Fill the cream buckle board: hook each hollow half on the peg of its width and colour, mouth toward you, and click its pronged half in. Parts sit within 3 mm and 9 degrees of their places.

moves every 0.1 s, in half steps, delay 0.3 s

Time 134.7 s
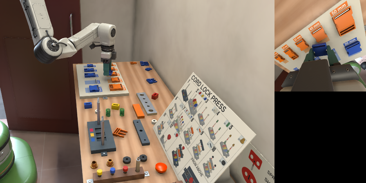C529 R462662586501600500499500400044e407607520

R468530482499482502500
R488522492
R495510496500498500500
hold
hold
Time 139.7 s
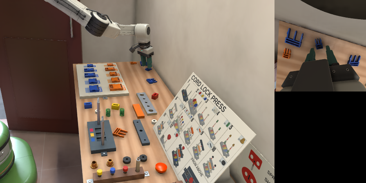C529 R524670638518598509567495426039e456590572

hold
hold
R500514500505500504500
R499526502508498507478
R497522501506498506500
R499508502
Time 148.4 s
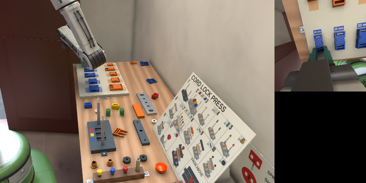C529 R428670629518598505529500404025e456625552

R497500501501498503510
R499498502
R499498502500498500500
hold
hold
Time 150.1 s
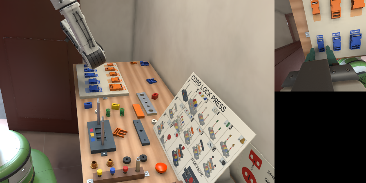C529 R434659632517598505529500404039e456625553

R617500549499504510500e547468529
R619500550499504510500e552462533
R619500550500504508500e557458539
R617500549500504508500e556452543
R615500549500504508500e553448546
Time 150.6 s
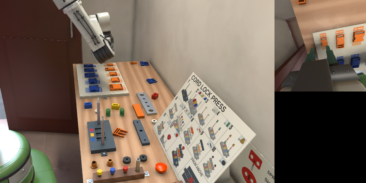C529 R465659644509600502526500403039e465619559

R610506545498504508500e545448550
R589526536e528462544
R563546526501502503500e510478535
R534554513501502503500e498494520
R513548504
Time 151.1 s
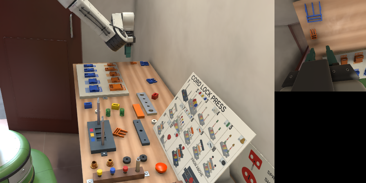C529 R496661657501600499523499403039e481605573

R502532501
hold
hold
hold
hold
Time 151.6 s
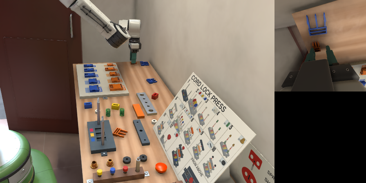C529 R501671659499600500522500402039e480604576

R499506504500510500500
R496512507500520500500
R496518505500516500500
R499518504500508500478
R499516502
hold
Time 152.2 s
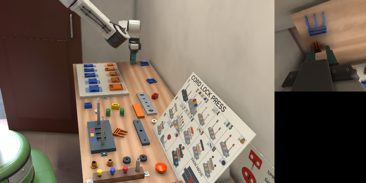C529 R500673660499600500513500401039e478605578

R499516497
hold
hold
hold
hold
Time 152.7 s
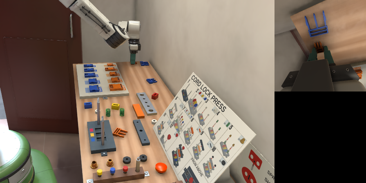C529 R501673661500600502511502401020e478605578

hold
R498504493
R498494493496500499523
R499484497
R500474500
R500472500
R500474500e511490497
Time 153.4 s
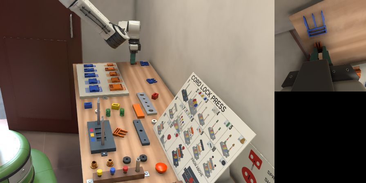C529 R500672660500600500511500401017e478606578

R500482500
hold
hold
hold
R495516503500502500500
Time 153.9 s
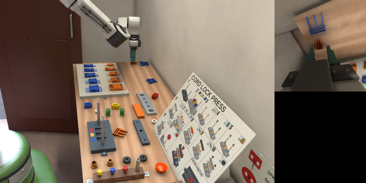C529 R500667660500600500511500401043e480604577

R491534503
R491540501
R496534501500500500474
R498520499
R500508500
hold
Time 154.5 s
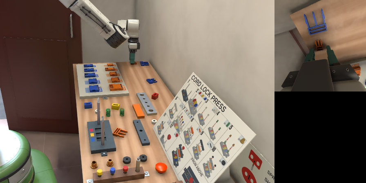C529 R499673661500600500510500401043e477606578

hold
hold
hold
R500500500
hold
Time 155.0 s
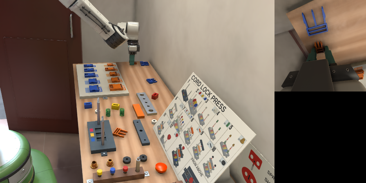C529 R499675661500600500510500401025e477606579

hold
R500476500
R498450499
R497426497e521486488
R487418494e521486486
R466428481500498500500e510500476
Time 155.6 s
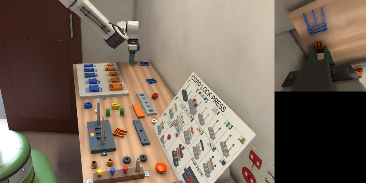C529 R499672661500600500510500401025e477606578

R443450468499494502500e494518467
R418476455499492502500e476534457
R401492448498490499500e478534451
R392498443498490499500e502510446
R393500441497490501500e529484448
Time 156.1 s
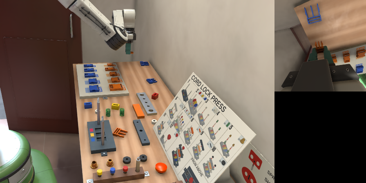C529 R488655655500600501514501401025e478608570

R395506442499490502500e536472459
R400516446499490502500e529476469
R419536456499492502500e515486479
R443552469e498504487
R470554482499498502500
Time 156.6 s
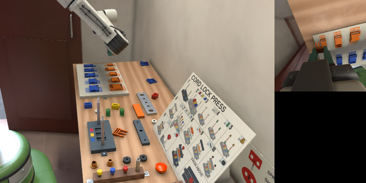C529 R460655640501600500523500403025e483606558

R486544491
R496526499
R498512499
hold
hold
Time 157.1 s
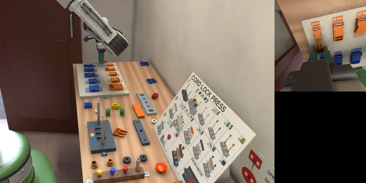C529 R452667636500600500525500403025e481608555

hold
R499510497500496500500
R501520496500494500500
R510520501
R518512503
R523504507
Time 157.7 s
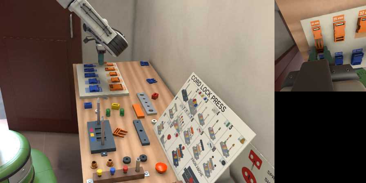C529 R452669635500600500527500404025e481608555

R527500508
R525500508
R518500503e510490503
R503502499
R492502498
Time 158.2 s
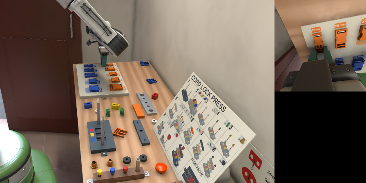C529 R458671637500600500528500404025e482607555

hold
R492500498
hold
hold
R496500499497498501510
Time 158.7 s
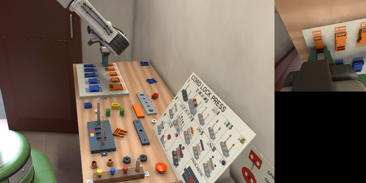C529 R458671637500600500527500404025e483606555

R498500499
R500500500
hold
hold
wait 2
R500498500
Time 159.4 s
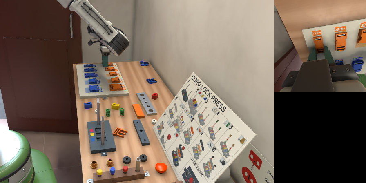C529 R458671637500600499528499404035e483606556

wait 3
R500474500500500500515
R501450498
R511440485
R523450465500496500500e524474464
R547468437500494500500e527468433
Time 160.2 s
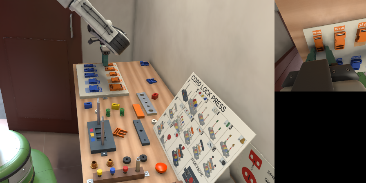C529 R459666637500600499528499404035e484605556

R563486413497492501500e524464405
R572496399497490503500e518460390
R573498395497488503500e510454388
R575500396497488501500e504450392
R575500396497490501500e499446397
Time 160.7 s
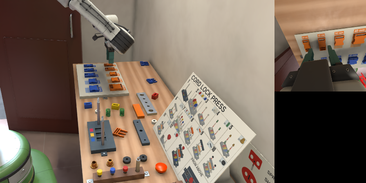C529 R471658619499600499534499406050e489597536

R575500396497490501500
R577498394497490501500
R575500394497488501500
R575500396497488501500e483442428
R577498396496490501500
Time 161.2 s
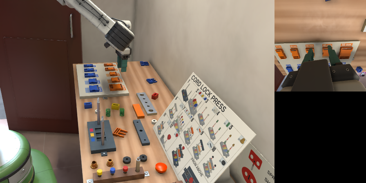C529 R489658594498600497542498409050e489586514

R577498396496490501500
R575500394497490501500
R575500394497490501500e483452459
R577498396497488501500
R577498396497488501500
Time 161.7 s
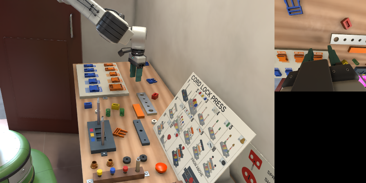C529 R511658563497600494552497415050e482570492

R575498396497490501500
R575500396497490501500e496472486
R577500396497488501500e502476494
R577498396496488499500e504484499
R574500397496490499500e505492504
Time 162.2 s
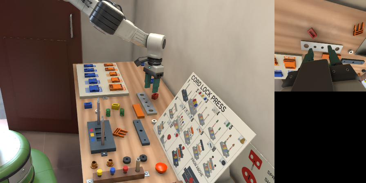C529 R530659535496600492560496420050e479560486

R570506403498490499500e513502512
R556526421497492501500
R538546445498494499500
R519554472498496499500
R507546490
